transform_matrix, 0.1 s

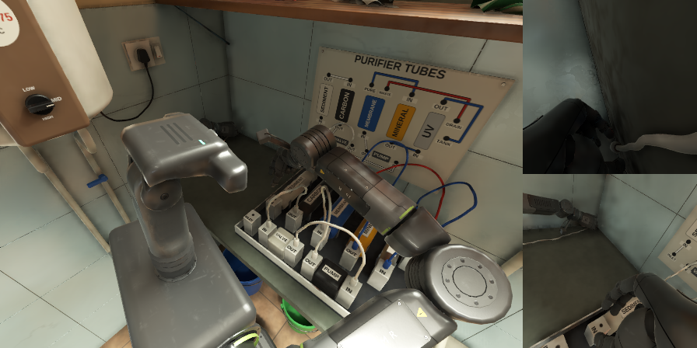R 347 149 1124, -25 21 -95, 63 77 0, 31, tips 16 24 124, 24 70 125, 6 70 125, -10 40 66, -21 39 60. L 526 761 914, 50 68 -55, -80 59 0, 17, tips 15 -25 125, 15 -70 126, 6 -43 74, -10 -40 66, -21 -39 59. Base. Camera 28 -249 1569, 43 63 -65, 82 -57 0
right matrix: -0.732 0.633 -0.254 0.347 0.598 0.774 0.206 0.149 0.327 -0.001 -0.945 1.124; gripper: 0.031; thumb: 0.016 0.024 0.124; index: 0.024 0.070 0.125; middle: 0.006 0.070 0.125; ring: -0.010 0.040 0.066; little: -0.021 0.039 0.060
left matrix: -0.327 -0.804 0.497 0.526 -0.436 0.594 0.675 0.761 -0.838 0.004 -0.545 0.914; gripper: 0.017; thumb: 0.015 -0.025 0.125; index: 0.015 -0.070 0.126; middle: 0.006 -0.043 0.074; ring: -0.010 -0.040 0.066; little: -0.021 -0.039 0.059
base: 0.000 0.000 0.000

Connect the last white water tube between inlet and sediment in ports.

right matrix: -0.732 0.633 -0.254 0.347 0.598 0.774 0.206 0.148 0.327 -0.001 -0.945 1.124; gripper: 0.030; thumb: 0.015 0.023 0.124; middle: 0.006 0.069 0.125; ring: -0.010 0.041 0.066; little: -0.021 0.039 0.059
left matrix: -0.327 -0.803 0.498 0.527 -0.436 0.596 0.674 0.762 -0.838 0.003 -0.545 0.909; thumb: 0.016 -0.024 0.125; index: 0.015 -0.070 0.125; ring: -0.010 -0.040 0.065; little: -0.021 -0.039 0.060
